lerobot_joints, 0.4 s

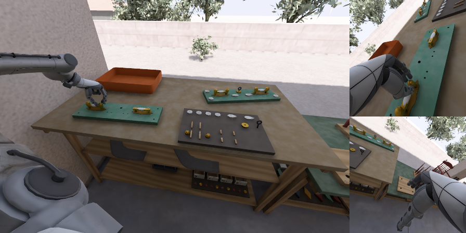R joints 15 136 -14 127 109 -37 36, 501 -450 255, 0 0 -100, 100 0 0, 104, tips 9 -10 133, 25 112 135, 7 113 135, -11 113 131. L joints 38 111 -58 86 138 -43 -44, 483 714 68, 0 1 -100, -96 29 0, 19, tips 16 -33 134, 26 -68 135, 6 -67 135, -11 -46 61. Torso joints 571. Base. Head 29 39. Camera 127 43 482, 68 38 -63, 49 -87 0
{"right_j1.pos": 15.5, "right_j2.pos": 136.1, "right_j3.pos": -13.6, "right_j4.pos": 126.9, "right_j5.pos": 109.4, "right_j6.pos": -36.6, "right_j7.pos": 35.5, "right_grip.pos": 100, "right_thumb_x.pos": 8.8, "right_thumb_y.pos": -10.0, "right_thumb_z.pos": 133.1, "right_index_x.pos": 24.9, "right_index_y.pos": 112.2, "right_index_z.pos": 134.9, "right_middle_x.pos": 6.5, "right_middle_y.pos": 112.7, "right_middle_z.pos": 135.3, "right_ring_x.pos": -11.4, "right_ring_y.pos": 113.1, "right_ring_z.pos": 131.3, "left_j1.pos": 37.7, "left_j2.pos": 110.5, "left_j3.pos": -57.8, "left_j4.pos": 85.8, "left_j5.pos": 137.6, "left_j6.pos": -43.1, "left_j7.pos": -43.9, "left_grip.pos": 18, "left_thumb_x.pos": 15.7, "left_thumb_y.pos": -32.8, "left_thumb_z.pos": 133.6, "left_index_x.pos": 25.8, "left_index_y.pos": -68.4, "left_index_z.pos": 135.0, "left_middle_x.pos": 6.4, "left_middle_y.pos": -67.1, "left_middle_z.pos": 134.8, "left_ring_x.pos": -10.6, "left_ring_y.pos": -45.6, "left_ring_z.pos": 61.4, "t1.pos": 571.4, "forward.pos": 0.0, "left.pos": 0.0, "turn_left.pos": 0.0, "pan.pos": 29.4, "tilt.pos": 38.6}

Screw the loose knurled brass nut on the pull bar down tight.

{"right_j1.pos": 15.5, "right_j2.pos": 136.1, "right_j3.pos": -13.7, "right_j4.pos": 126.9, "right_j5.pos": 109.4, "right_j6.pos": -36.5, "right_j7.pos": 35.5, "right_grip.pos": 100, "right_thumb_x.pos": 8.8, "right_thumb_y.pos": -9.9, "right_thumb_z.pos": 133.1, "right_index_x.pos": 24.9, "right_index_y.pos": 112.2, "right_index_z.pos": 134.9, "right_middle_x.pos": 6.5, "right_middle_y.pos": 112.7, "right_middle_z.pos": 135.4, "right_ring_x.pos": -11.4, "right_ring_y.pos": 113.1, "right_ring_z.pos": 131.4, "left_j1.pos": 36.2, "left_j2.pos": 112.3, "left_j3.pos": -58.2, "left_j4.pos": 90.5, "left_j5.pos": 132.4, "left_j6.pos": -36.8, "left_j7.pos": -32.6, "left_grip.pos": 21, "left_thumb_x.pos": 15.7, "left_thumb_y.pos": -31.8, "left_thumb_z.pos": 134.6, "left_index_x.pos": 25.7, "left_index_y.pos": -69.4, "left_index_z.pos": 134.9, "left_middle_x.pos": 6.4, "left_middle_y.pos": -69.5, "left_middle_z.pos": 134.7, "left_ring_x.pos": -10.6, "left_ring_y.pos": -43.6, "left_ring_z.pos": 70.3, "t1.pos": 571.4, "forward.pos": 0.0, "left.pos": 0.0, "turn_left.pos": 0.0, "pan.pos": 29.3, "tilt.pos": 38.7}
